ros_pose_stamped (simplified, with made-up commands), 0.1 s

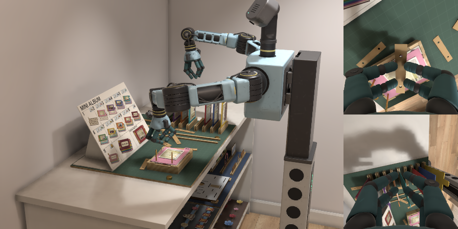R 500 -430 1070, -20 3 -98, -97 15 20, 9, tips 19 -12 131, 19 13 131, -19 13 131, -19 -13 131. L 458 139 905, -2 -11 -99, -49 -86 10, 9, tips 19 13 109, 19 -13 109, -19 -13 109, -19 13 109. Base. Camera -271 1885 1669, 35 -88 -32, -93 -36 0
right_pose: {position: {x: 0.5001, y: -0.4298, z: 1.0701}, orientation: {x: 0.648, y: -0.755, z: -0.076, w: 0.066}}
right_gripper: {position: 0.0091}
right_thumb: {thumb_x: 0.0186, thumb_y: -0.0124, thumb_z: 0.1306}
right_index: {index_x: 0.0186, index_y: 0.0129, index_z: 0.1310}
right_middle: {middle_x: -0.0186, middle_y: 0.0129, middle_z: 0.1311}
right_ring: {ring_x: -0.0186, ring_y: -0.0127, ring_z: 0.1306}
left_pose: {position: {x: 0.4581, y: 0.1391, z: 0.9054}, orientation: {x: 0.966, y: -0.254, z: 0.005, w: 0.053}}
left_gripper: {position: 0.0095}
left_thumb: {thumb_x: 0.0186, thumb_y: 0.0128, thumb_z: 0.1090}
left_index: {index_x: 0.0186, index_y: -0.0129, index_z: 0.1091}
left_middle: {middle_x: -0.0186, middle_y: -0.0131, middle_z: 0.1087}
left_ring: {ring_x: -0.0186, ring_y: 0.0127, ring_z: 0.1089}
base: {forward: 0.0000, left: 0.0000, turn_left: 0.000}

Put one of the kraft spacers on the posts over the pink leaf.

right_gripper: {position: 0.0088}
right_thumb: {thumb_x: 0.0186, thumb_y: -0.0125, thumb_z: 0.1306}
right_index: {index_x: 0.0186, index_y: 0.0124, index_z: 0.1311}
right_middle: {middle_x: -0.0186, middle_y: 0.0124, middle_z: 0.1312}
right_ring: {ring_x: -0.0186, ring_y: -0.0128, ring_z: 0.1306}
left_pose: {position: {x: 0.4384, y: 0.1776, z: 0.9170}, orientation: {x: 0.986, y: -0.155, z: -0.001, w: 0.066}}
left_gripper: {position: 0.0000}
left_thumb: {thumb_x: 0.0186, thumb_y: 0.0103, thumb_z: 0.1077}
left_index: {index_x: 0.0186, index_y: -0.0086, index_z: 0.1067}
left_middle: {middle_x: -0.0186, middle_y: -0.0099, middle_z: 0.1068}
left_ring: {ring_x: -0.0186, ring_y: 0.0091, ring_z: 0.1068}
base: {forward: 0.0001, left: 0.0000, turn_left: 0.000}
